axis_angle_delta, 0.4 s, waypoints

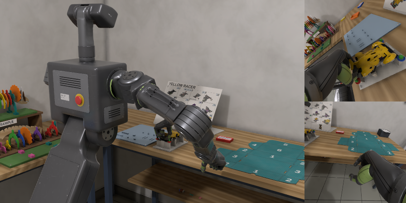R 330 -376 48, 27 44 -85, 95 -29 16, 17, tips 15 24 124, 15 70 125, 7 44 74, -10 40 66, -21 39 60. L 519 -13 40, 6 4 -100, 0 -100 -4, 0, tips 17 -41 105, 20 -51 106, 7 -46 62, -11 -43 55, -22 -43 50. Base. Camera -905 -1022 664, 77 59 -23, 61 -80 0

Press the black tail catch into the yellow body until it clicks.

right position: 0.2 0.0 -0.1; rotation: -0.17 0.54 0.82 0.5; gripper: 1.8; thumb: 0.0 0.0 0.0; index: 0.0 0.0 0.0; middle: 0.0 -0.1 -0.1; ring: 0.0 0.0 0.0; little: 0.0 0.0 -0.1
left position: 0.3 0.0 -0.2; rotation: 0.84 -0.52 0.16 0.1; thumb: 0.3 -1.8 -1.1; index: 0.4 1.6 -1.1; middle: 0.0 0.1 0.0; ring: 0.0 0.0 0.0; little: 0.0 0.0 0.0
base: 0.0 0.0 0.0
